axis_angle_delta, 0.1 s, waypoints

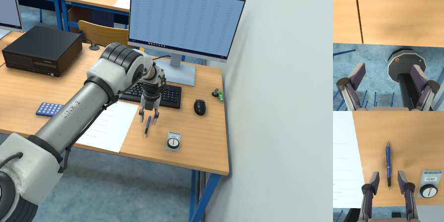R 672 -425 803, 0 0 -100, 0 -100 0, 42. L 492 279 870, 0 0 -100, 0 -100 0, 96. Camera -113 -499 1543, 76 0 -65, 12 -98 14

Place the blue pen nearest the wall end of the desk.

right position: 0.0 -0.1 -1.0; rotation: 0.28 -0.96 -0.07 0.6
left position: 0.1 -0.1 0.0
